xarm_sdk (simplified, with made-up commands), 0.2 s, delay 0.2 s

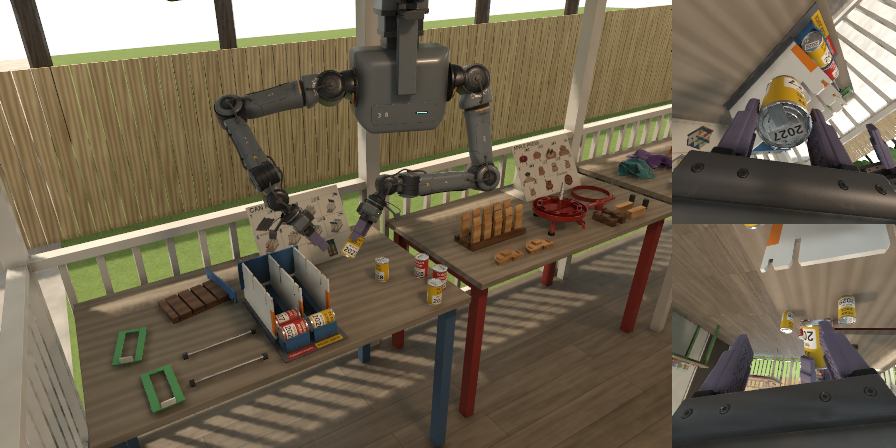R 322 -324 1095, 4 61 -79, -93 -26 -25, 74. L 240 -191 1062, 29 -55 -78, 78 -35 53, 53. Base. Camera 1746 -396 1872, -89 8 -44, 11 99 -4
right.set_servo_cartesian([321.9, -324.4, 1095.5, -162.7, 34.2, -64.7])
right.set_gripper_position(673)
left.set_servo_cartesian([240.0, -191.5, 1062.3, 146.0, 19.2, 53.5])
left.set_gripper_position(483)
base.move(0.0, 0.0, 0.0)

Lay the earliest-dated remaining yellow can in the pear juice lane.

right.set_servo_cartesian([305.1, -274.7, 1108.6, -156.1, 43.8, -61.3])
left.set_servo_cartesian([292.1, -209.0, 1100.4, 138.2, 22.2, 51.2])
left.set_gripper_position(383)
